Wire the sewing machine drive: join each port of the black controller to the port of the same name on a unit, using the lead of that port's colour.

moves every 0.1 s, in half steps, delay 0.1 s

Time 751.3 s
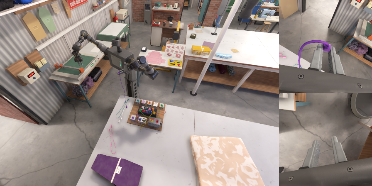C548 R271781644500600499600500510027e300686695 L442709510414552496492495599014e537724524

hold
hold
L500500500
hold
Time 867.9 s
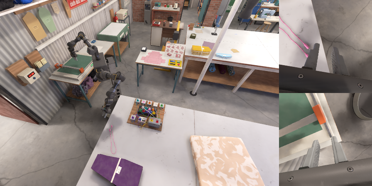C548 R214805714500600499590500457027e266710743 L387818439463581455423500564027e440731519

B530500499
B516500500
B505500503
B500500509
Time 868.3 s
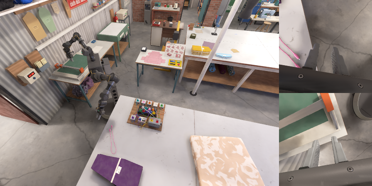C548 R200806709500600499590499457027e253710738 L373818434463581455423501564027e427731514

B499500519
R499500497 L502500501 B499500531
R494502495 B500500541
B500500549
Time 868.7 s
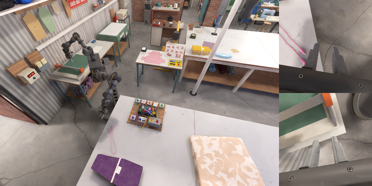C548 R198805703500600499592500462027e248710733 L385818437465581453420500560027e433731519

L503500499 B500500557
R503498499 L506500501 B500500564
B500500571
B500500574
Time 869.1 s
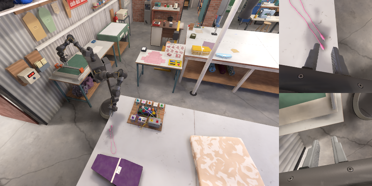C548 R187805676500600499597500477027e232710715 L416818445473581448411500546027e450731535

L500500500 B500500578
B500500581
R501500498 B500500581
B500500581
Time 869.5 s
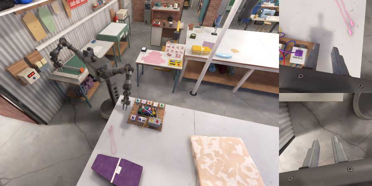C548 R181805638500600499600500500027e215710686 L456818466486581443403500525027e469731561

B500500579
B500500577
R499500502 B500500571
B500500564
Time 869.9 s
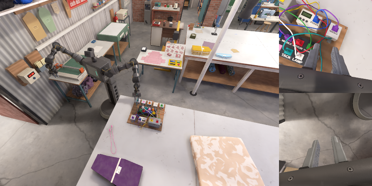C548 R183805599500600499597500524027e205710653 L492818497499581442400500501027e481731592

B500500558
R499500502 L498500499 B500500551
B500500542
R499500502 B500500532
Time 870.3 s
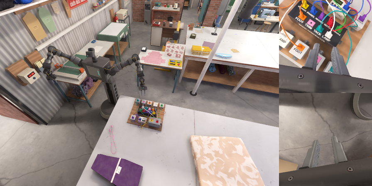C548 R191805571500600499591500541027e203710628 L513818525510581442401500484027e485731616

B500500522
L498498499 B500500512
R496500503 L497498496 B503500504
B510500501
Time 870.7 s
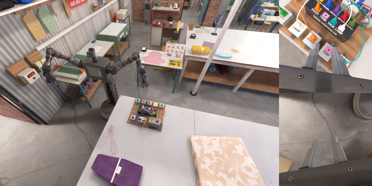C548 R196805560500600499588500547027e203710618 L520818537514581443403500477027e486731626

B521500503
B532500505
B542500507
B550500508
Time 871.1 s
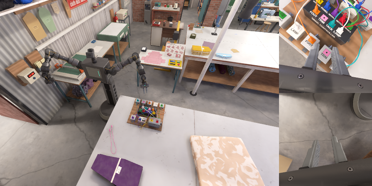C548 R194805552500600499588500548027e201710609 L518818531514581443403500476027e484731619

B558501510
B563501511
B566501510
B569500509
